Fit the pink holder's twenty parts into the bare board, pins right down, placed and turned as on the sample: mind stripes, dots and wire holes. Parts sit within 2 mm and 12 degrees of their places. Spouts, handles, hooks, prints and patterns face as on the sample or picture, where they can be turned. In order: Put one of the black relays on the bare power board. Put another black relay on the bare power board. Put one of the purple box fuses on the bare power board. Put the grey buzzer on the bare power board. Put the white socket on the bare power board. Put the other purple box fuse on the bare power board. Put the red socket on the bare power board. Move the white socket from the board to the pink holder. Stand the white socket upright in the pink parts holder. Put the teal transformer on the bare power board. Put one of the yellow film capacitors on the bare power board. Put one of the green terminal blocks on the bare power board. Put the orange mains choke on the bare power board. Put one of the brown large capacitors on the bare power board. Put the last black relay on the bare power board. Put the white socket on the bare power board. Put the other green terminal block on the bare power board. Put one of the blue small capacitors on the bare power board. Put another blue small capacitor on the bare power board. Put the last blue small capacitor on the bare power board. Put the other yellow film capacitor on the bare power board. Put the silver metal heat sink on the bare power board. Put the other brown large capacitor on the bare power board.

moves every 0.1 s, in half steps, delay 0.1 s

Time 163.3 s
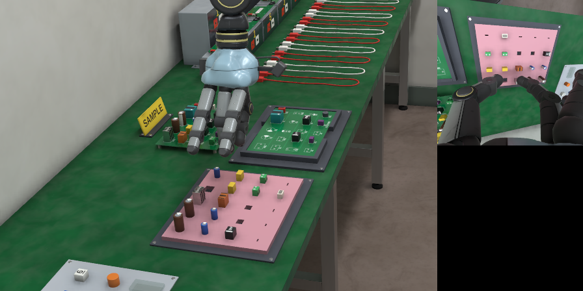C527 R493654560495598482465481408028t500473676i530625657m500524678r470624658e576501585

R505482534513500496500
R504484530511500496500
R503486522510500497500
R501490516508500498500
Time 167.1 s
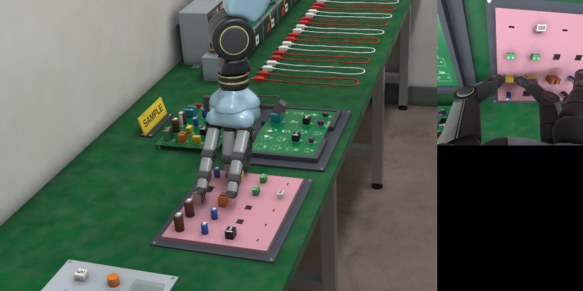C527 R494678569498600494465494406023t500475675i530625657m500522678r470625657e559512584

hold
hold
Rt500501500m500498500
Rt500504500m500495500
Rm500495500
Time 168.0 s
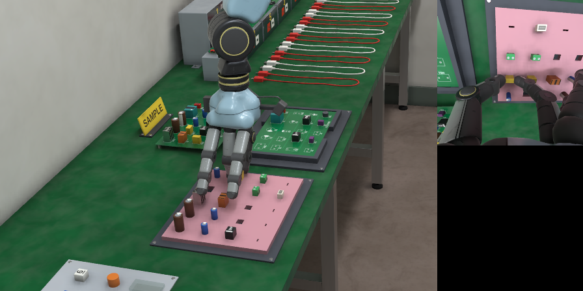C527 R494678569498600494465494406015t500479676i530625657m500517679r470625657e559512584

Ri500494506r500493506
Rt500503499i500493506m500494498r500493506
Ri500493506r500492506
hold
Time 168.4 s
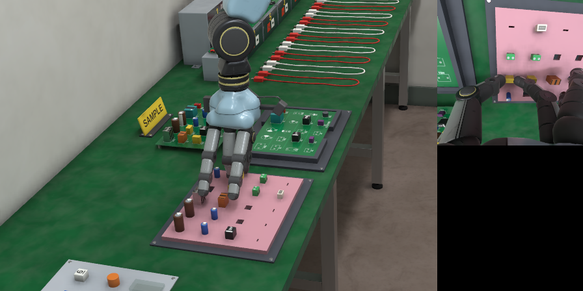C527 R494678569498600494465494406014t500479676i530618662m500517678r470618663e559512584

Ri500496503m500495499
R500496500r500497502
R500490500
R501478502t500504499i500498501r500498502
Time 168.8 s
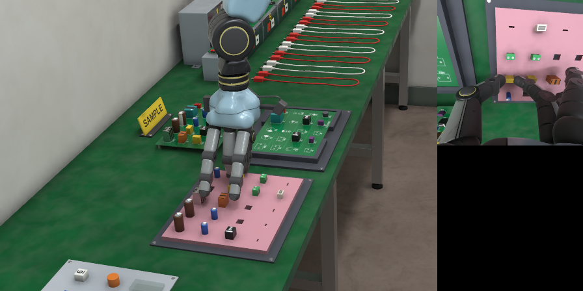C527 R494677569498600494465494406014t500479676i530613666m500516678r470612667e560512584

R503466501
R504458507
R509456516t500503499i500499501r500500499
R521464539
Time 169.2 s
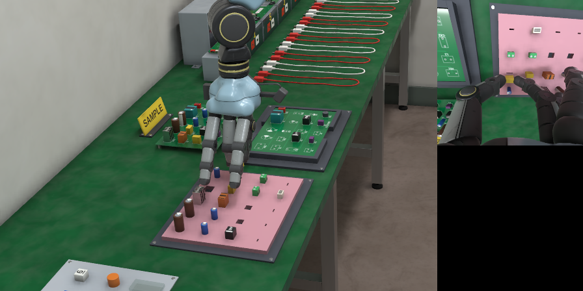C527 R495669571498600495465494406014t500479676i530612667m500517678r470611668e566507584

R536476560499500498500
R547488579r500500501
R553496590
R555500596
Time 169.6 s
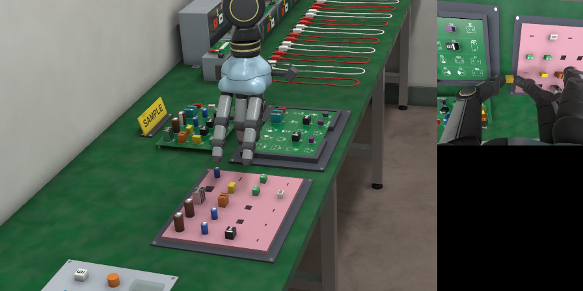C527 R504666586498600494465494406014t500479676i530611668m500517678r470612667e575503592

R555502596i500500499r500503498
R553508590r500505496
R547514579500498500500
R534524558
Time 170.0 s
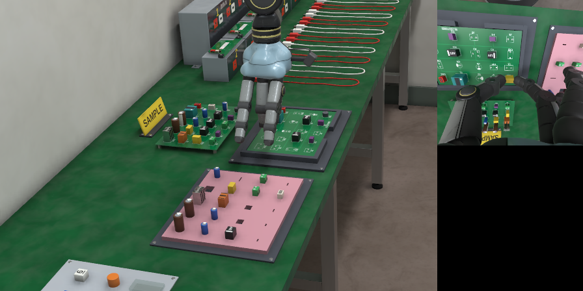C527 R515667605498600494466494406014t500479676i530610667m500517678r470614666e582503601

R521532537
R510532518
R504528507
R501518502502500499500
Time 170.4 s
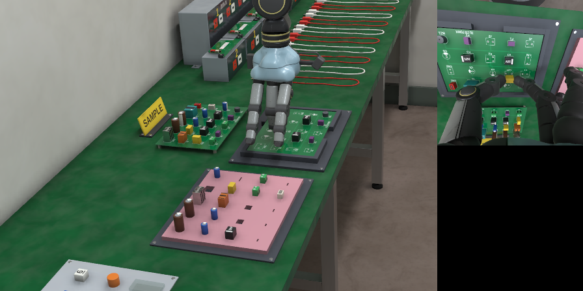C527 R517673610498600494466493406014t500479676i530611667m500517678r470613667e582506606

R499510498
R499504498
hold
hold
hold
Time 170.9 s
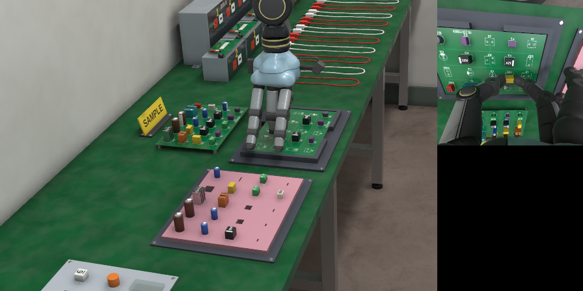C527 R517675610498600494466494406014t500479676i530611667m500517678r470613667e579507606

hold
R500502500
R500504500500502500500
R500504500
R500504500
R500506500
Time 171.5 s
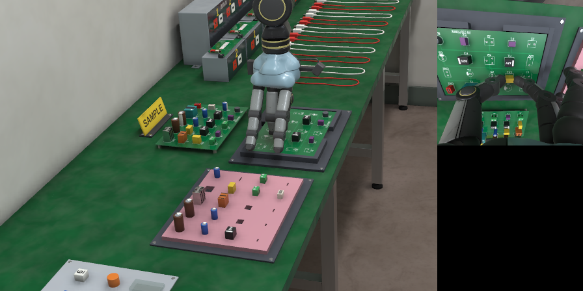C527 R517676610498600494465494406014t500479676i530611667m500517678r470613667e579508606

R500506500
R500504500
hold
hold
hold
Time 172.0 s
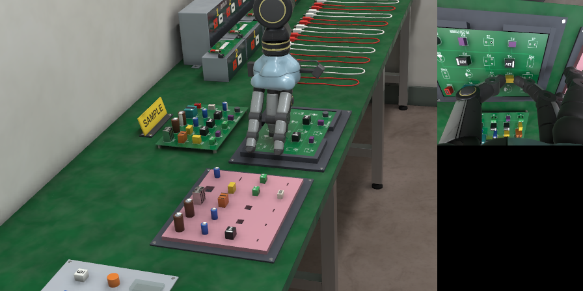C527 R517677610498600494465494406014t500479676i530611667m500517678r470613667e578508606

Rt500501500m500497499r500502499
Rt500500499m500499500r500501500
Rt500499500m500501500
Rm500501500
Rt500499500m500501500
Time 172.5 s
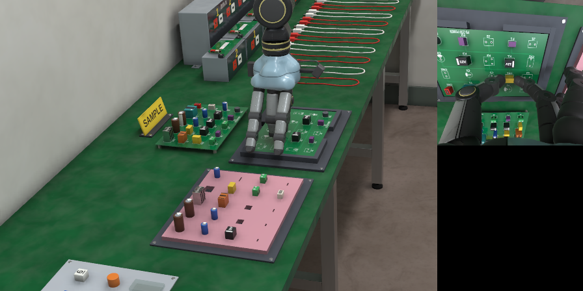C527 R517677610498600495465494406016t500478676i530611667m500518679r470613667e578508606

Rt500498500m500502500
Rt500497500m500503500
Ri500502498r500503498
Rt500499500i500508495m500503499r500507494
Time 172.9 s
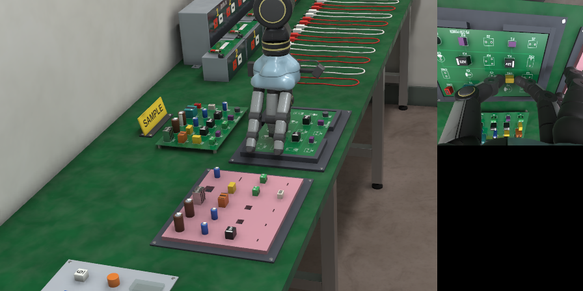C527 R517677610498600495465494406021t500476676i530611667m500520679r470613667e578508606

Rt500501500i500511493m500501499
Rt500501500i500509493r500508493
Ri500505496r500507494
R500494500i500503497
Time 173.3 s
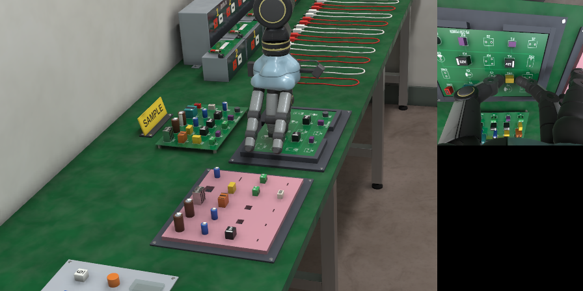C527 R517677610498600495465494406022t500476676i530621660m500521678r470620660e578508606

R500486500
R500474494500496500500i500501499
R496466482500486500500r500501499
R490464463500470500500
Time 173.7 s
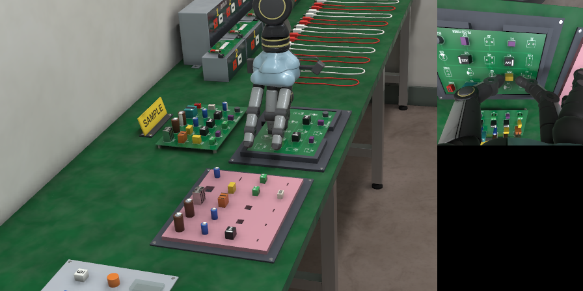C527 R517673609498600495467494406022t500476676i530624657m500521678r470624658e581506605

R482468439502452499500
R478478419502438499500
R474488408502428499500
R473496406500424500500
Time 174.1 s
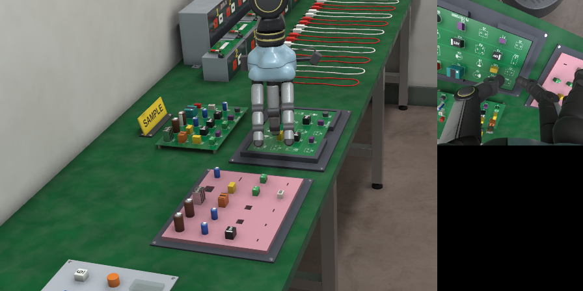C527 R513667595500600496504496400022t500476676i530624657m500521678r470624657e580504600

R471500404500424500500
R471500404500424500500
R472500402500424500500
R475502405500426500500
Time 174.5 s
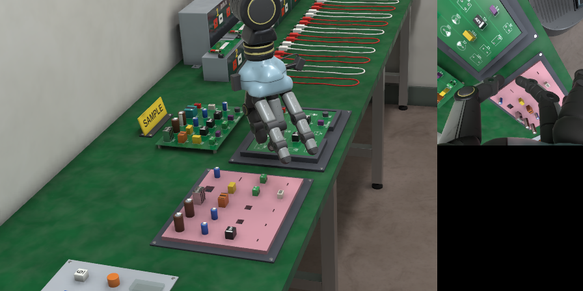C527 R508667575502600497557496418022t500476676i530624657m500521678r470625657e574507597

R476506407501428502500
R478512421501436502500
R482518439501450502500
R487524460500470500500
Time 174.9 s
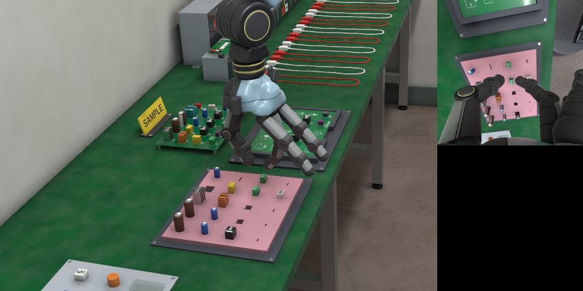C527 R503669557503600499589497455022t500476676i530624657m500521678r470625657e565511595

R496526480500486500500
R500522494
R500512500
R500506500498500501500
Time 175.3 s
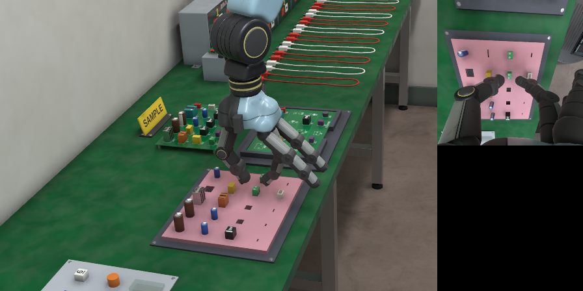C527 R502673553503600500593497464022t500476676i530624657m500521678r470625657e561514594

hold
hold
hold
hold
hold
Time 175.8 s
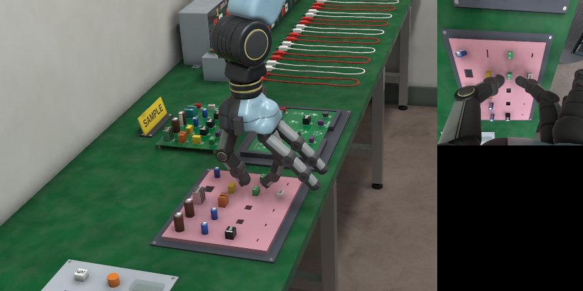C527 R502674553502600499593497464022t500476676i530624657m500521678r470625657e561515595

R500502500t500503500m500497500
R500504500t500502499i500498502m500496499r500498502
R500508500t500501500i500501500m500499500r500501500
R500512500499500503500m500499500r500501500
R500514500t500502500i500498502m500497499r500497503
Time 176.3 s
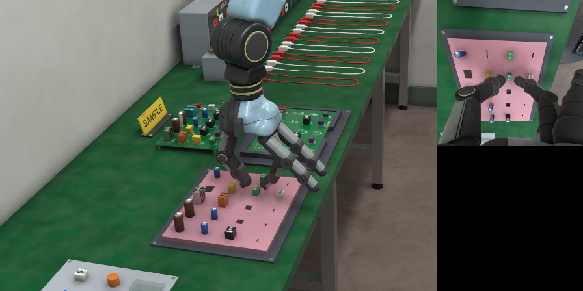C527 R502676553502600499593498464018t500478675i530625657m500519678r470625657e560515595

R502514499t500499500i500499500m500501500r500499500
R500510500t500502499i500499501m500497499r500498501
R500506500t500500501i500502498m500501501r500502498
Rt500502500i500502498m500498500r500501500
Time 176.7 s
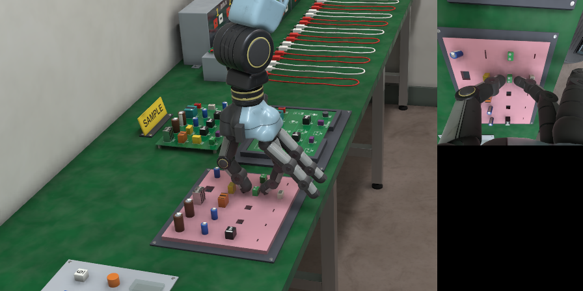C527 R502678553501600499593498464015t500479675i530622660m500517677r470623658e559516594

Ri500499500m500498500r500496503
Rt500500501i500504496m500501500r500501500
Rt500500501i500503497m500502501
Rt500501500i500506494m500500501
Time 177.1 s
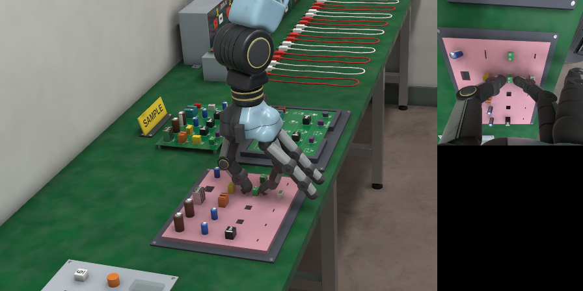C527 R502678553501600499593498464015t500479676i530619662m500518678r470623658e559517594

Rt500505500m500496501
Rt500506500m500495500
Rm500494500
Rt500501499m500498499
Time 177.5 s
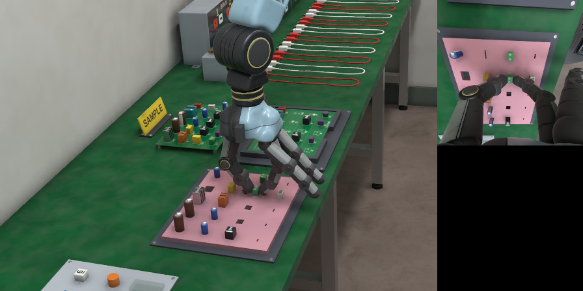C527 R502678553501600499593498464008t500483676i530619662m500515679r470624657e559516594

Rt500503498i500504497m500494497r500497502
Ri500501499r500494505
Rt500504499i500499500m500494498r500493505
Ri500497502m500495499r500495504
